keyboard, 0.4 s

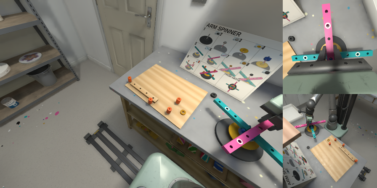R 457 366 152, 28 95 12, 40 0 -92, 23. Base. Camera 492, 0 78 62, 100 0 0

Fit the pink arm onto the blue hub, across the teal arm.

> f9 x10
